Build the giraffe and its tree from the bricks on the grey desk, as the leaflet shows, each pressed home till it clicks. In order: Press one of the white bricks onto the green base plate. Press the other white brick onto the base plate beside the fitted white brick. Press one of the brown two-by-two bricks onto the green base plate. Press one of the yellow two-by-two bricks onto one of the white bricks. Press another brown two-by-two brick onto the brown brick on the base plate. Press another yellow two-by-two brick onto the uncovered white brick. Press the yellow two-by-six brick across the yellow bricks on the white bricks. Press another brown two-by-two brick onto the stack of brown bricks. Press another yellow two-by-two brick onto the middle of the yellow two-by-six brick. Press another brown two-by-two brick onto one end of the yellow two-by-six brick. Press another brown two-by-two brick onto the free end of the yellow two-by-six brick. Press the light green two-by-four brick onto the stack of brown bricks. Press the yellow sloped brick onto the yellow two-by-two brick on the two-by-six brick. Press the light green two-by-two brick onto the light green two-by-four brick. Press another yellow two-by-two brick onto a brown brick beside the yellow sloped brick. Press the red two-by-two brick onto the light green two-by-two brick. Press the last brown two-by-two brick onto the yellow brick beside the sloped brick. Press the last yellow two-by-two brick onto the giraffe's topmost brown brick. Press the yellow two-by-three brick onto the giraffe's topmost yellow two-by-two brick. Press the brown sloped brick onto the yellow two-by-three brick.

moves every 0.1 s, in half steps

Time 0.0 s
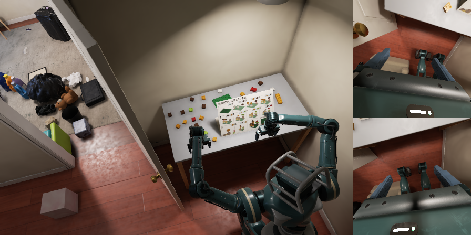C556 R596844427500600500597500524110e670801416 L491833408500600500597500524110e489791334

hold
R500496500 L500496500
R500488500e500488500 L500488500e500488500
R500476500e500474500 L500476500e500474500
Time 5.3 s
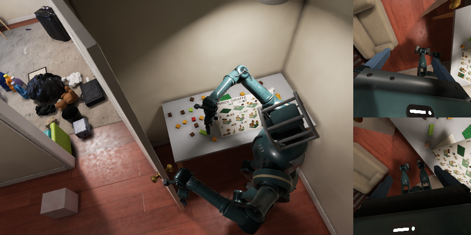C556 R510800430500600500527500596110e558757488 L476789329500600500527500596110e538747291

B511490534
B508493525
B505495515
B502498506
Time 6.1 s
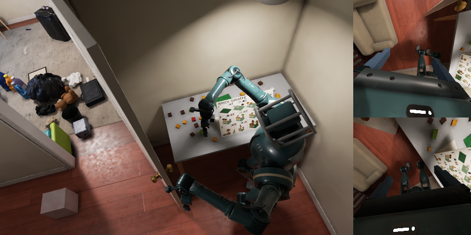C556 R505800427500600500521500598110e548757489 L477789324500600500521500598110e543747290

R504496515500502500491
R507492532500506500482
R514498563500510502500
R520508588501514504487
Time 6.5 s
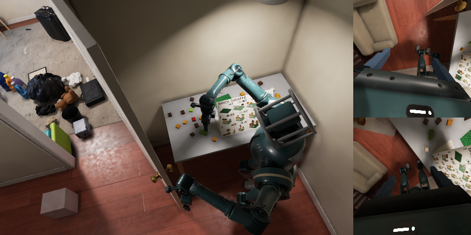C556 R507800436499600500525500597088e551758494 L477789324500600500521500598110e543747290

R524518603501518504500e561520575
R526524605502520502495e566524571
R526526605502520502500e566530567
R524528605502522502495e567536563
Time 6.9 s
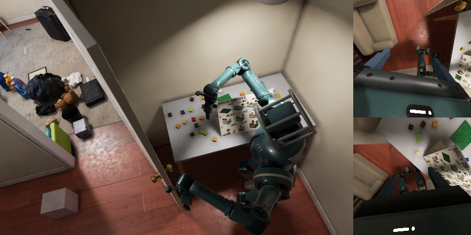C556 R512804458496600501539500592076e564764509 L477789324500600500521500598110e543747290

R524530605502522502500e570538558
R526534605504522503495e569540550
R524534603503522505500e568542543
R524534601503522505496e567542537
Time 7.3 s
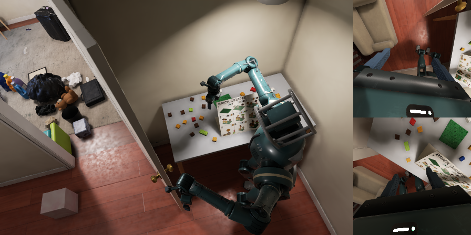C556 R517811480494600503553500585067e579772520 L477789324500600500521500598110e543747290

R524536603504524503500
R524538603504524503495
R524540601504524503500
R524540601504524503496
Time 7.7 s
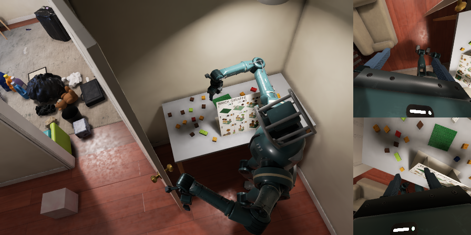C556 R522819501493600506567500574058e593781526 L477789324500600500521500598110e543747290

R524542601506524503500
R524544601506524503496
R524546601504524503500
R523546599504524503495
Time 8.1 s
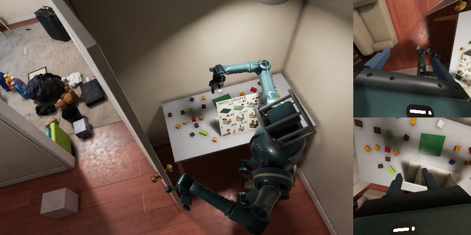C556 R527828522492599510579500562049e603790527 L477789324500600500521500598110e543747290

R523550597506526503500
R523552597506526503500
R523554595506524503500
R524556593506524503500
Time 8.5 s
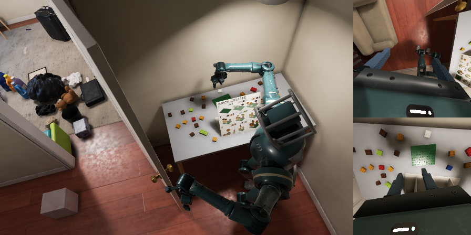C556 R532839542492599515588500547048e610794527 L477789324500600500521500598110e543747290

R522560591506524503500
R522564589506522503500
R521568584506522501500
R521572582504522501500
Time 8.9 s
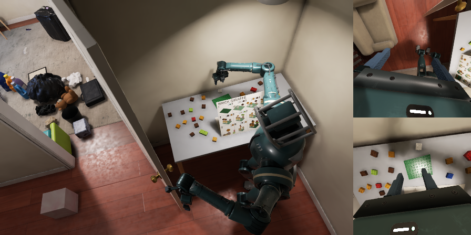C556 R536853560494598519595500531048e612796527 L477789324500600500521500598110e543747290

R518578576504522501500
R517582570506522503500
R515588561506520503500e465498503 Le500500500
R514592555506520501500
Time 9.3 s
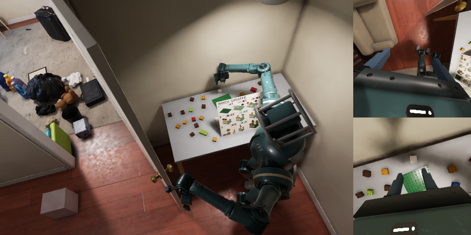C556 R540871575496597523599500516048e607797528 L478789324500600500521500598110e543747290

R509594546506518501500
R509602534504518501500
R505592521502514500500
R502576511502510500500
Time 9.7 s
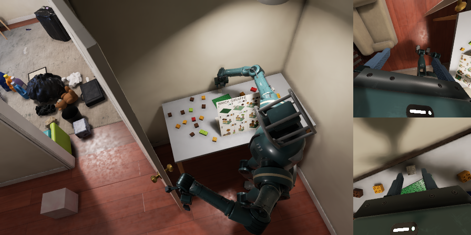C556 R541891581499597525600499505048e595800527 L477789324500600500521500598110e543747290

R501550504
R500528500
R498512500
hold
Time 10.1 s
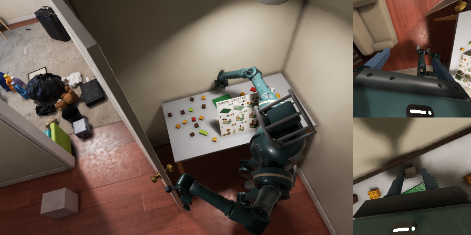C556 R541896581499597526600500504048e591803527 L477789324500600500521500598110e543747290

hold
R500500498
hold
hold
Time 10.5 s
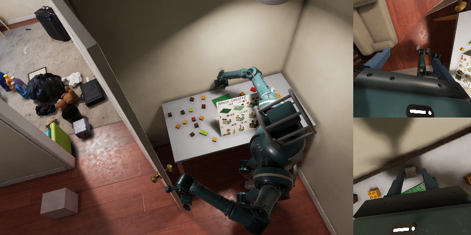C556 R541896581499597526600500504048e591803527 L477789324500600500521500598110e543747290

R496510497
R491520492
R491528492
R494526497502502500500
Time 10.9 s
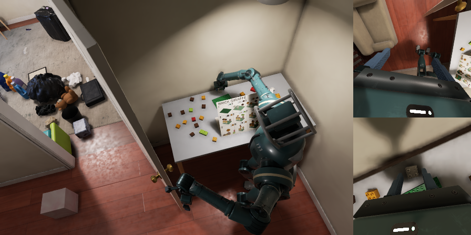C556 R540901580499597526600500504048e589804526 L477789324500600500521500598110e543747290

R500524500
R500522500500500502460
R500518500500498500460
R500512500500500500460
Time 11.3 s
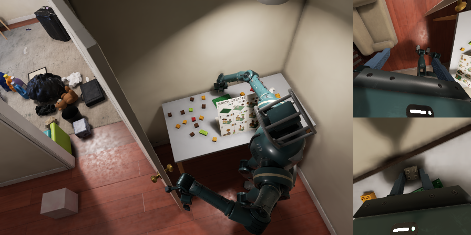C556 R540905580499597526600500503034e586807525 L477789324500600500521500598110e543747290

R500506500500500500461
hold
hold
R500488500500498500500
R501470496500496500500
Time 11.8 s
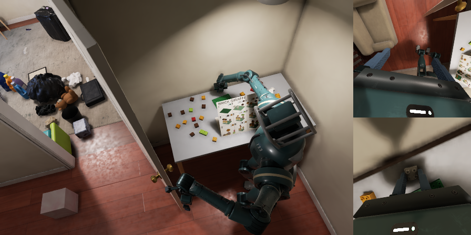C556 R540904580499597526600500504030e587807525 L477789324500600500521500598110e543747290

R502450474500486500500
R504440448500474500500e583468513
R506450426500466500500
R505470416500466500500
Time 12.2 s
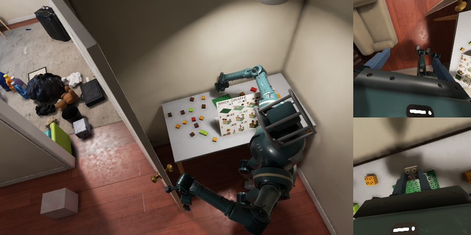C556 R541894571495596526598500520030e601801528 L478789324500600500521500598110e543747290

R504502422498472500500
R504524440498480500500
R503530466
R502520488
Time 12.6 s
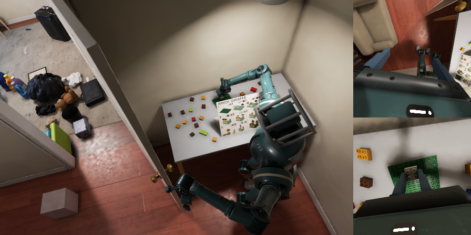C556 R541896558491596525594500534030e607800527 L477789324500600500521500598110e543747290

R500512498
R500506502500500500500
R500504502
R500502500
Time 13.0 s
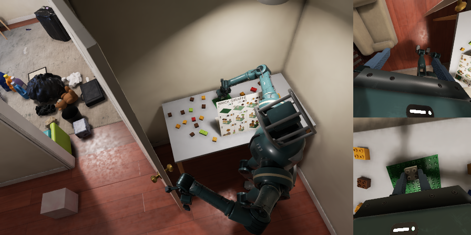C556 R542898558491597524594500534030e606801528 L477789324500600500521500598110e543747290

hold
hold
hold
R500512500
R500522500500498500500
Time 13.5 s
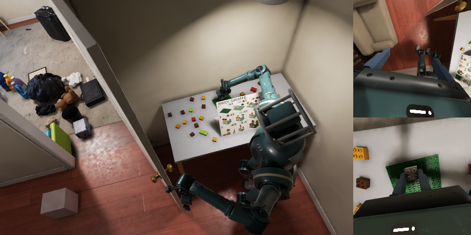C556 R542899558491597524594500534030e605801528 L477789324500600500521500598110e543747290

R500524498
R500516500
R502510500
R500506500
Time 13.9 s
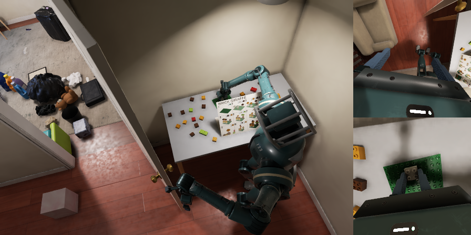C556 R541902558490596525594500535030e603802528 L477789324500600500521500598110e543747290

R500506500
hold
hold
R502502500
R502498500
